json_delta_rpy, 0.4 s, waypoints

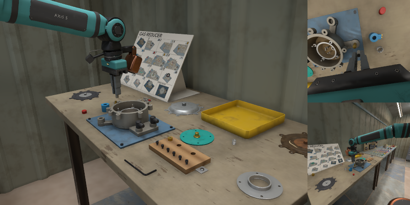R 727 17 92, 1 0 -100, 9 100 0, 11. Base. Camera 194 -791 383, 62 70 -34, 74 -68 -5

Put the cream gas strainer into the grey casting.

{"arm": {"position": {"x": -99.6, "y": -48.5, "z": 9.4}, "rotation": {"roll": -0.4, "pitch": 0.6, "yaw": -2.3}, "grip": 0.08}, "base": {"forward": 0.0, "left": 0.2, "turn_left": 0.0}}
